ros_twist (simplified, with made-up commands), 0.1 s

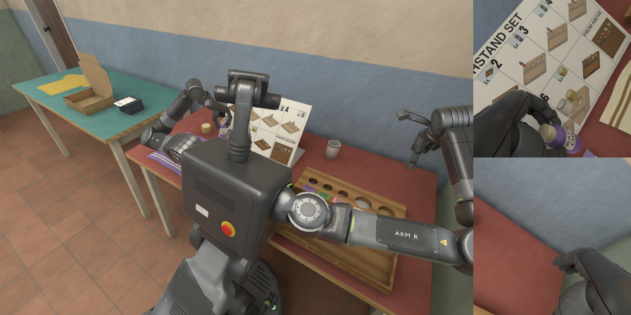R 497 -399 220, 0 1 -100, 100 0 0, 96, tips 15 -12 123, 21 106 124, 4 106 125, -13 107 122, -28 104 102. L 368 330 142, 1 0 -100, -90 44 -1, 26, tips 15 -24 125, 24 -65 126, 6 -65 125, -10 -43 56, -22 -42 51. Base. Camera -312 -300 707, 60 48 -64, 62 -79 -2

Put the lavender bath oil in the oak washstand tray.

right_twist: {linear: {x: 0.005, y: -0.003, z: -0.003}, angular: {x: 0.00, y: 0.00, z: 0.00}}
right_gripper: {position: 0.096}
right_thumb: {thumb_x: 0.000, thumb_y: 0.000, thumb_z: 0.000}
right_index: {index_x: 0.000, index_y: 0.000, index_z: 0.000}
right_middle: {middle_x: 0.000, middle_y: 0.000, middle_z: 0.000}
right_ring: {ring_x: 0.000, ring_y: 0.000, ring_z: 0.000}
right_little: {little_x: 0.000, little_y: 0.000, little_z: 0.000}
left_twist: {linear: {x: 0.002, y: -0.145, z: -0.003}, angular: {x: 0.00, y: 0.00, z: 0.00}}
left_gripper: {position: 0.011}
left_thumb: {thumb_x: 0.000, thumb_y: 0.000, thumb_z: 0.000}
left_index: {index_x: 0.000, index_y: 0.000, index_z: 0.000}
left_middle: {middle_x: 0.000, middle_y: 0.000, middle_z: 0.000}
left_ring: {ring_x: 0.000, ring_y: 0.000, ring_z: 0.000}
left_little: {little_x: 0.000, little_y: 0.000, little_z: 0.000}
cmd_vel: {linear: {x: 0.000, y: 0.000}, angular: {z: 0.00}}
